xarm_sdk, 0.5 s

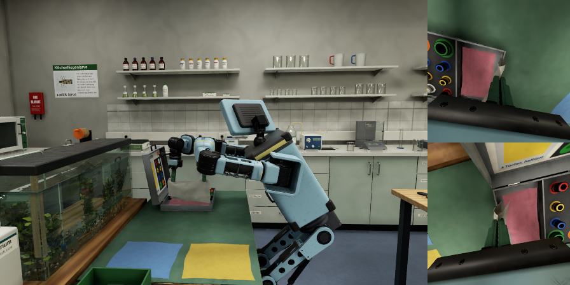R 630 -1 184, 10 1 -99, 0 -100 -1, 2. L 451 -2 186, 4 -1 -100, 0 100 -1, 2. Base. Camera 306 1522 579, 6 -99 -12, -100 -6 -1
right.set_servo_cartesian([629.9, -0.6, 184.4, -179.3, -5.8, 0.2])
right.set_gripper_position(14)
left.set_servo_cartesian([451.3, -1.8, 185.8, -179.6, 2.2, -179.9])
left.set_gripper_position(16)
base.move(0.0, 0.0, 0.0)

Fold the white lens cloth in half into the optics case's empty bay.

right.set_servo_cartesian([637.8, -3.5, 174.4, -179.3, -5.3, 0.2])
right.set_gripper_position(0)
left.set_servo_cartesian([459.2, -3.9, 175.8, -179.6, 1.7, -179.9])
left.set_gripper_position(41)
base.move(-0.1, 0.3, 0.0)
